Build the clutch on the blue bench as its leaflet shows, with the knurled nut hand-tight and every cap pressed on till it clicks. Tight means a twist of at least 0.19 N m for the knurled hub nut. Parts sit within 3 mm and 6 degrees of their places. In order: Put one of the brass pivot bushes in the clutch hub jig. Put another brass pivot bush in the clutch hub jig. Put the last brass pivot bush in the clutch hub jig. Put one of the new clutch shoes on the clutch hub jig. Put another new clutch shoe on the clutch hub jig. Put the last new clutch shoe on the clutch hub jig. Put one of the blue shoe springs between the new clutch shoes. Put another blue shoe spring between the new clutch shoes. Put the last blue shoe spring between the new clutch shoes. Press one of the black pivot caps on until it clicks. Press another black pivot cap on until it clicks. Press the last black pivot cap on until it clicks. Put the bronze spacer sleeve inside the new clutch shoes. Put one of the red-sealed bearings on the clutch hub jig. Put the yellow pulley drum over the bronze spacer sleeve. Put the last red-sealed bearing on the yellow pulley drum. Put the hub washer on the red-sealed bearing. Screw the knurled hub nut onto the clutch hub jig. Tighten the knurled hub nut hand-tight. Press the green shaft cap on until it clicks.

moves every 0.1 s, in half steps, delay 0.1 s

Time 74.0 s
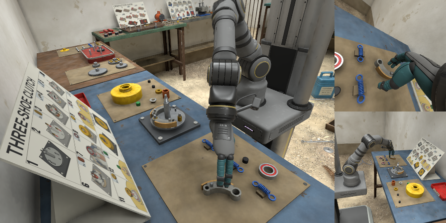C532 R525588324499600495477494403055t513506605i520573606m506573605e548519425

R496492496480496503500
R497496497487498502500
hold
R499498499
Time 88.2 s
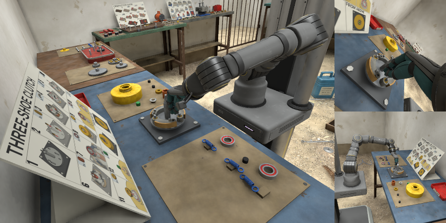C532 R500582379488598517445479581000t513539604i520544605m505543605e591534389

R521468475497470497500t500497500i499503500m501504500
R537468455496450496500t500487501i501510501m501511501
R548480441494436494500t500484501i500511501m501512501
R552492434494428492500i500509500
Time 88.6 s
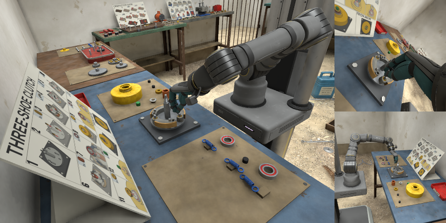C532 R503578375487598514433481571000t513536604i520547605m505547605e595530393

R552498434494426492500
R549502437496424490500e519454570
R548504438497424492500e503454572
R547504439498424490500e490456568
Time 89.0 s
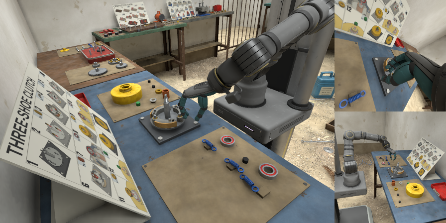C532 R513577362488599505407487535020t513523605i520556605m506556605e603522404

R548504438498424490500e479458563
R547504437500424489500e466462556
R548506435501424490500e454466548
R549508434501426490500
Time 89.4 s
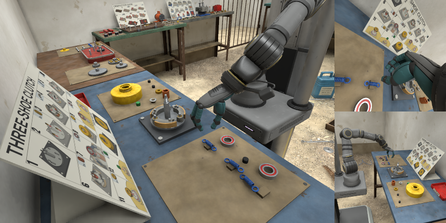C532 R522578351493600500401493488021t513522605i520556605m506556606e600515416

R551512432501428490500
R544518440503436491500
R534522452501450493500
R519520471501470496500
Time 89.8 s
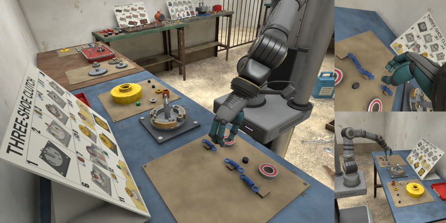C532 R531580339498600500415498447021t513522605i520556605m506556606e591511420

R507514487500486497500
hold
R499502501
hold
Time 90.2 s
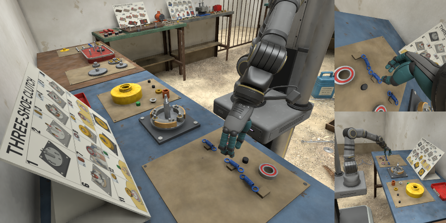C532 R534583335500600500424500436021t513522605i520556605m506556606e589511419

hold
hold
R501520501500506500500
R504540498500512500500
R504552498
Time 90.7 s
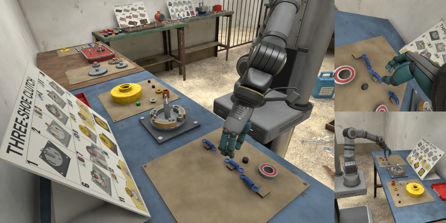C532 R534585335500600500422500437021t513522605i520556605m506556606e590511418

R503552500
R499540501
R499528501
hold
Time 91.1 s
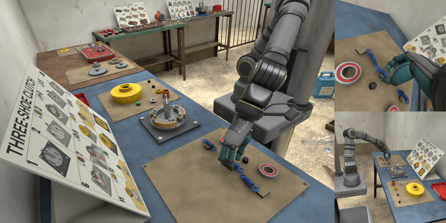C532 R535594335500600500420500440021t513522605i520556605m506556606e593514413

hold
hold
Rt500504500i500497500m500497500
Rt500506500i500495500m500494500
R499500501
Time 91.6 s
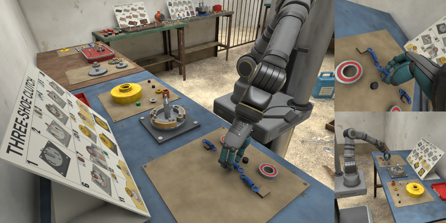C532 R535594335500600500420500440016t513525605i520554605m506554606e593514413

Rt500506500i500495500m499499499
Rt500505500i500495500
Rt500504498i499498499m499496498
Rt500507497i499496498m500493498
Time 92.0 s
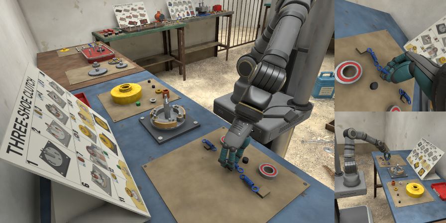C532 R535594335500600500420500440012t513528605i521552606m505554605e593514413

hold
hold
R499500501t500507498i499494498m500497499
R497494503t501508498
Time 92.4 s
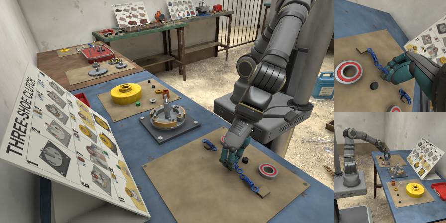C532 R535594335500600500420500440009t513530604i520553606m505550605e593514413

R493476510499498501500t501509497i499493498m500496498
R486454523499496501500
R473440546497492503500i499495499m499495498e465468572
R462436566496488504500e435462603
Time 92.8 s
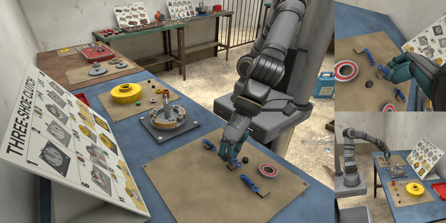C532 R533589337499600499421499438007t513530604i520551605m506550604e592513416

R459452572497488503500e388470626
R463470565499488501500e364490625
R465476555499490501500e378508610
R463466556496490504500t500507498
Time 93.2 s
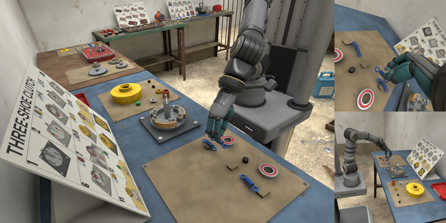C532 R527581349498600498426497433000t514535602i520548605m505547603e575508436

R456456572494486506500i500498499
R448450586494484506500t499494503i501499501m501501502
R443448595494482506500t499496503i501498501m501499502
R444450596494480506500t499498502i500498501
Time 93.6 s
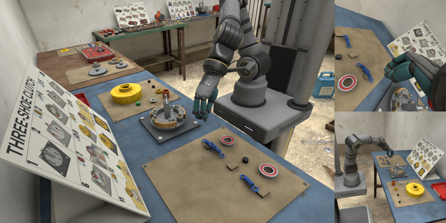C532 R519574362495600494432492427000t513535603i520547605m505546604e561513456

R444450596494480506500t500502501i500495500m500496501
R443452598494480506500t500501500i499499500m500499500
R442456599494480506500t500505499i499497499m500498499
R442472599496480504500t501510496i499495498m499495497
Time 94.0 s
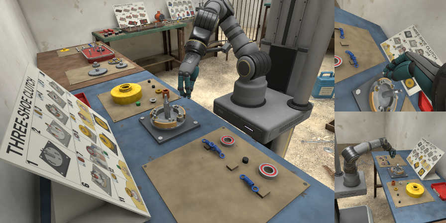C532 R509565379492599489442486420000t513535605i520544605m505544605e555525477

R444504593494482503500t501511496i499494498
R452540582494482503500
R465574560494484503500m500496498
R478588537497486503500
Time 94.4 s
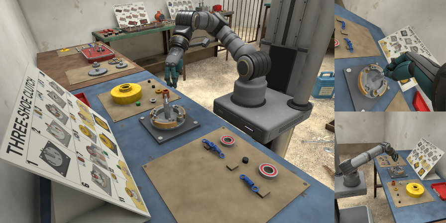C532 R499567395491598484452481414000t513537604i520542605m505542604e553540491

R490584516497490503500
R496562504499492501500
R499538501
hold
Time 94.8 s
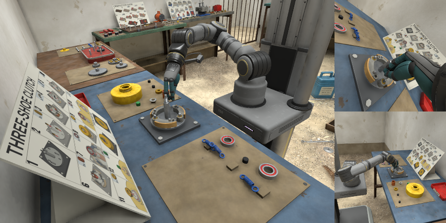C532 R498580398491598481458479412000t513537604i520542605m505542604e554550496

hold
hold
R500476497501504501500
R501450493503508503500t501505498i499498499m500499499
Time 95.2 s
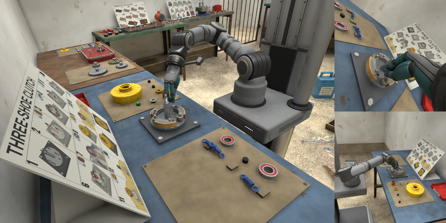C532 R498581398491598481458479411000t513537604i520542605m505542604e554550496

R509424481509514505500t500496500i501506500m500506500e506444476
R522416463513518507500t500488501i501511501m500511501
R537432435517522508500t500487501i501511501m500511501
R549460414519526509500i499508500
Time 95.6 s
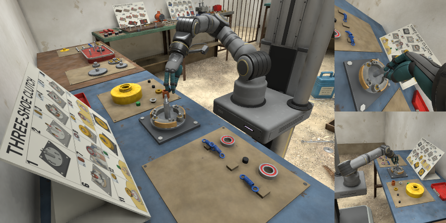C532 R500568394486598488451483414005t513531604i521549606m505549605e555542492

R558492401520526511500
R561516398521528509500
R558530398521528507500
R558534398521528507500
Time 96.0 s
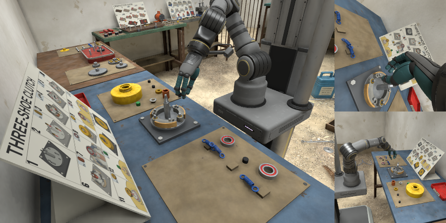C532 R511568376480598506436492423018t513524605i520555605m505555605e561517468

R557536400521528507500
R557538400521526507500
R554540405520524505500
R550538413517522505500e630506331
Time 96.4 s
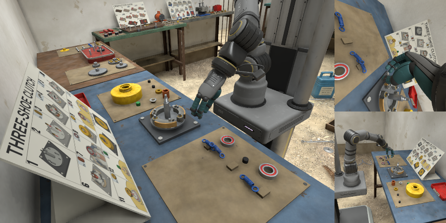C532 R521575358479595523425500434018t513524605i520555605m505555605e575507437

R538538431513518504500
R524540451509512503500
R512532476
R504518490501502499500
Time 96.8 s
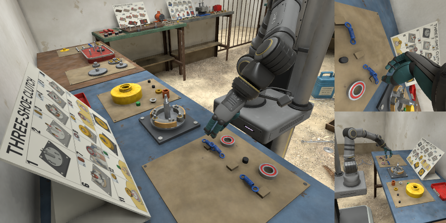C532 R527581349480593531419502441018t513524605i520555605m505555605e588511420

hold
hold
R499500501
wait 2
R499520501499498501500
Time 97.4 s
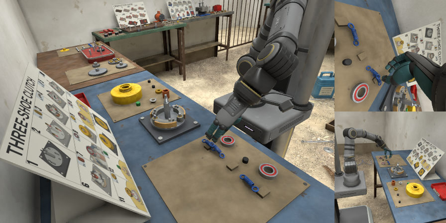C532 R527582348481593532419503442018t513524605i520555605m505555605e590512417

R500538500496498502500
R500552500
R499550501
R499540501
